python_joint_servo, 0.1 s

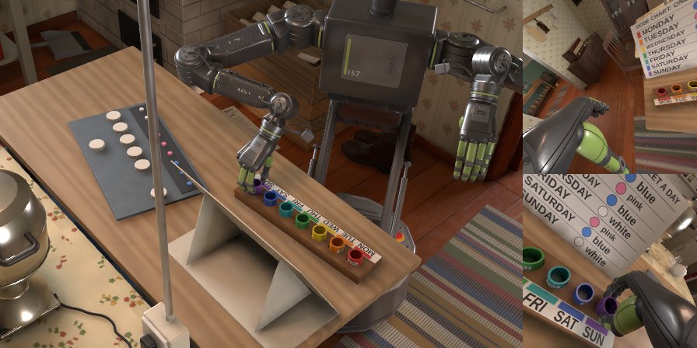R joints 72 55 -85 130 40 -98 101, 421 -233 53, 0 0 -100, 88 -48 0, 28, tips 15 26 124, 24 67 125, 6 69 125, -10 43 56, -22 42 51. L joints 93 61 -59 120 77 -98 53, 436 246 285, 0 0 -100, -100 0 0, 96, tips 15 12 123, 21 -106 124, 4 -106 125, -13 -107 122, -28 -104 102. Torso joints 338. Base. Camera 1689 77 1262, -72 -17 -67, -26 96 4
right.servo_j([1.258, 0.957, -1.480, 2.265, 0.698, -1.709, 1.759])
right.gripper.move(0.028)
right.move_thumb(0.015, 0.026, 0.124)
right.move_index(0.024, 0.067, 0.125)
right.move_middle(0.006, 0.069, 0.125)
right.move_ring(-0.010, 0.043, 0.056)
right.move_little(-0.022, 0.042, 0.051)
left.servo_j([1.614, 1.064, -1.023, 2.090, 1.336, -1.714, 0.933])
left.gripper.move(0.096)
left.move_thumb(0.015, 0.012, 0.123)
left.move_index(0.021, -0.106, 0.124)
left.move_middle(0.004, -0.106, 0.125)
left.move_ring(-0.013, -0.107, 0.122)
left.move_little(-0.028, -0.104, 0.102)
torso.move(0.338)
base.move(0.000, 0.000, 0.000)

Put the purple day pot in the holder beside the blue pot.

right.servo_j([1.245, 0.956, -1.487, 2.261, 0.682, -1.700, 1.763])
right.gripper.move(0.013)
right.move_thumb(0.016, 0.041, 0.120)
right.move_index(0.023, 0.061, 0.123)
right.move_middle(0.005, 0.059, 0.122)
right.move_ring(-0.011, 0.042, 0.056)
right.move_little(-0.021, 0.041, 0.052)
